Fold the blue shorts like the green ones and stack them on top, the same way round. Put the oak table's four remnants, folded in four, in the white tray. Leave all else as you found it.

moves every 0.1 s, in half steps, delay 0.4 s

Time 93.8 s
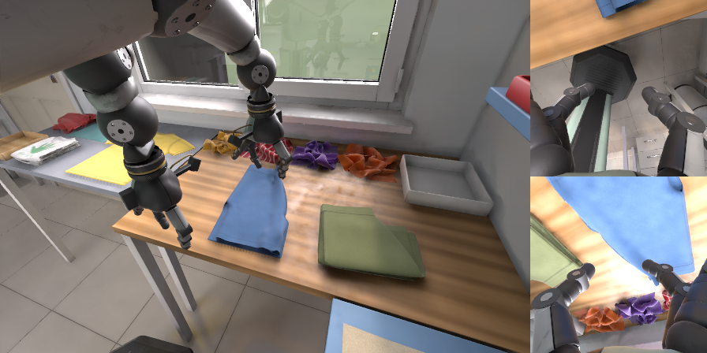C535 R497582379505600504424501565059t500461645i523603629m500537647r477603629e478488305 L449587335500600500575500434059t500539645i523398629m500463646r477397629e425483396

R508502491497466500500 L494500537500466500500
R507502493497466500500 L496500535500466500500
R507502493499466501500 L496500535501464501500
R506502492496466501500 L499500535501464501500
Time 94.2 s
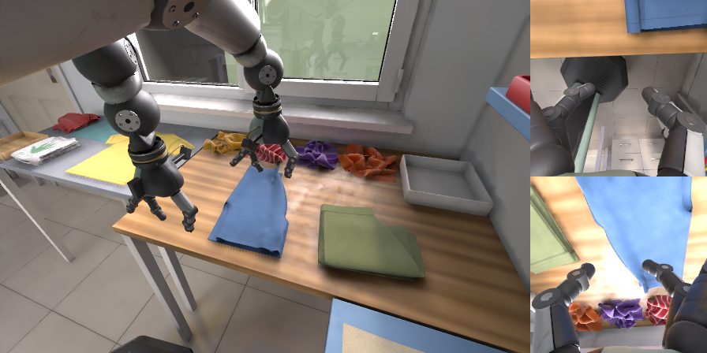C535 R500583378503600504410501543059t500461645i523603629m500537647r477603629e478487305 L446587344500600500590500456059t500539645i523398629m500463646r477397629e420484404

R504502493496466501500 L501500533500466500500
R503502494497464500500 L503500531500466500500
R501504493499466501500e501514504 L506500531501466499500e483500514
R500504494499466501500 L507500530501466499500
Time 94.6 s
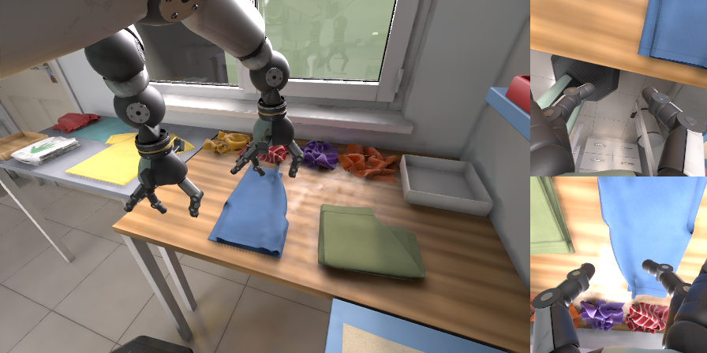C535 R502584376502600503402501519059t500461645i523603629m500537647r477603629e478486305 L446587352500600500598500482059t500539645i523398629m500463646r477397629e414485410

R501504493497466500500e497516508 L509500528500466500500
R499504496497466500500 L510500530499466499500
R497506497497466500500e494512508 L514500531497466497500
R499504496499466499500 L520502531496466496500
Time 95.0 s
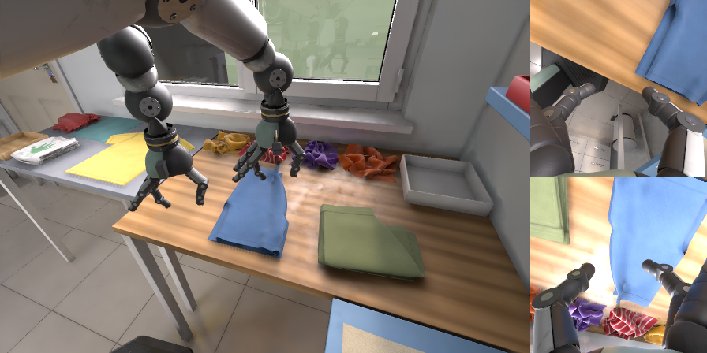C535 R502585376500600501400500492059t500461645i523603629m500537647r477603629e477487306 L447588360500600500600500508059t500539645i523398629m500463646r477397629e409486414

R497504494499466499500e499514507 L523504531494466494500
R497506494497466497500 L528504531494466494500
R497508494497466497500 L531504531494466494500
R497508494499466499500e499514507 L535506530494466494500
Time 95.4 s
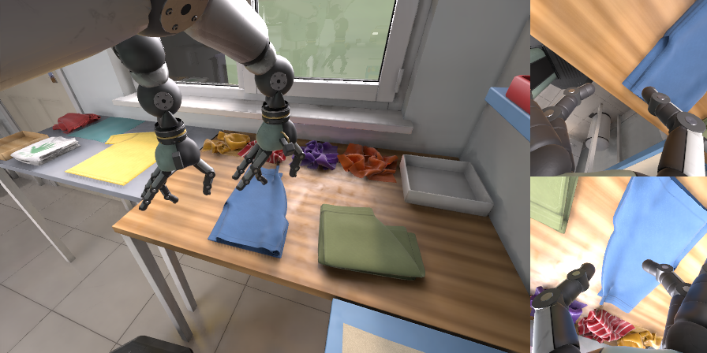C535 R502586375500600500406500466059t500461645i523603629m500537647r477603629e477488307 L450588367501600498594499533059t500539645i523398629m500463646r477397629e405487418

R497510494499466499500e501518504 L537506528494466494500
R497512494499468499500e499510504 L535508527496466493500
R497512494497466497500e496510507 L534508525496466493500
R496512496497466497500e497518508 L533508521494466494500
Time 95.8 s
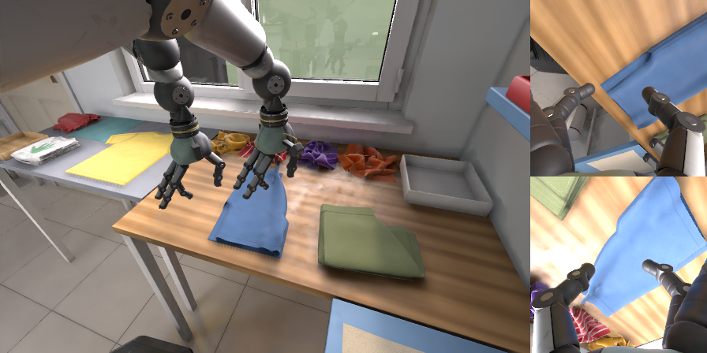C535 R502588375502600498418501443059t500461645i523603629m500537647r477603629e477489307 L457590374506600495582498557059t500539645i523398629m500463646r477397629e400491422

R496514496499466499500 L531510520493466493500
R499514496499468499500 L527514516494468494500
R500516494499466499500e500518506 L523514514496466493500
R499518496499466499500e500520506 L516514507496466493500
